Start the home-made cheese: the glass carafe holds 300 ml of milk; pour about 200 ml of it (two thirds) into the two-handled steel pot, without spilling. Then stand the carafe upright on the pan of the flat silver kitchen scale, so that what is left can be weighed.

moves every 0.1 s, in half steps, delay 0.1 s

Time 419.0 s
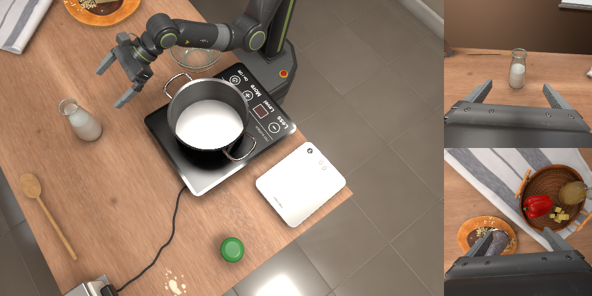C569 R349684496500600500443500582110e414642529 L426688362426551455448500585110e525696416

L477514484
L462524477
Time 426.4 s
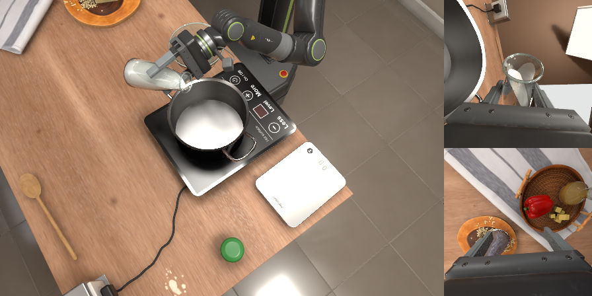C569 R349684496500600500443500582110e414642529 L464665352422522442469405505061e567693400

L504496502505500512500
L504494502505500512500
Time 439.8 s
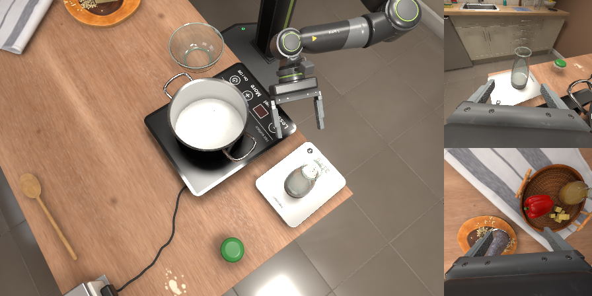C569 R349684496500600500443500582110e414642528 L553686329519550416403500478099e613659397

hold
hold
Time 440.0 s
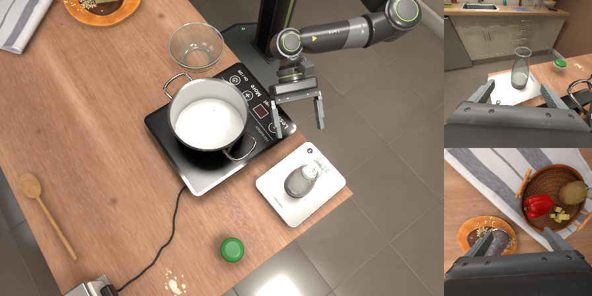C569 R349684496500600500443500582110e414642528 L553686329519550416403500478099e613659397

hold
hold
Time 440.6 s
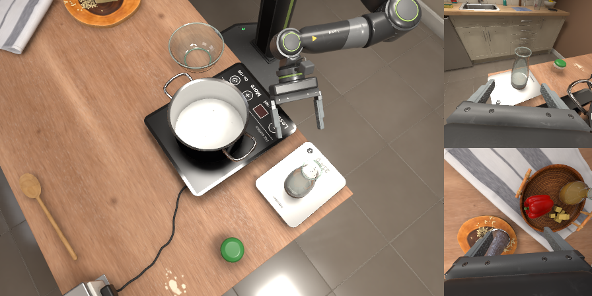C569 R349684496500600500443500582110e414642528 L553686329519550416403500478099e613659397

done
